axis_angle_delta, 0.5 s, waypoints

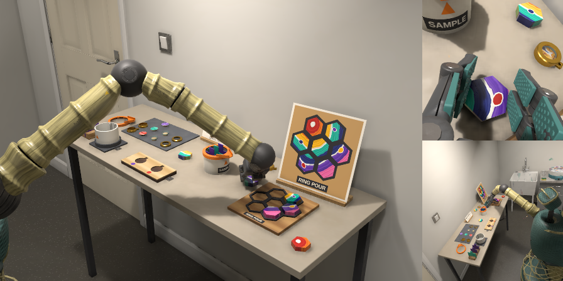R 771 -694 37, 56 46 -68, 63 -78 -1, 49. Base. Camera -589 -1414 910, 75 49 -43, 54 -84 -2

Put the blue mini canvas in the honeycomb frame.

position: 0.0 0.0 0.8; rotation: -0.14 -0.04 -0.99 0.5; gripper: 4.1
base: 0.0 0.0 0.0
